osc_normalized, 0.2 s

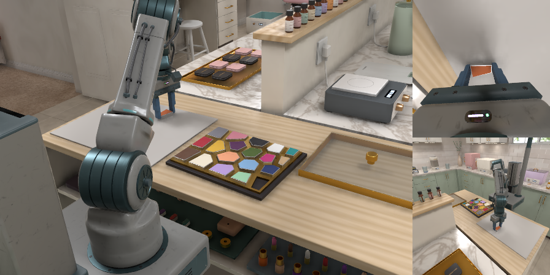R 572 324 25, 0 0 -100, -98 20 0, 49. Camera -381 -544 609, 71 53 -47, 57 -82 -5

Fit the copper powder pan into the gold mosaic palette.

[0.000, 0.001, 0.029, -0.004, 0.001, 0.000, 0.30]
